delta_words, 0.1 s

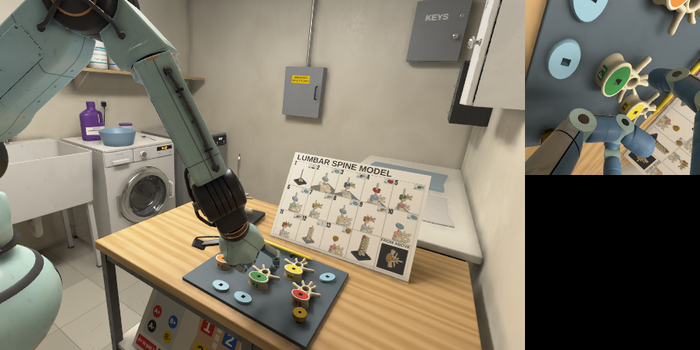R 2 399 552, 26 87 41, 48 -48 73, 62, tips 0 27 107, 39 22 147, -39 22 147. Base. Camera 1314, 2 30 95, 100 -6 0

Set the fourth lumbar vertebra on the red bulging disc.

R open 1t500500496i500500500m499500500 B500500500
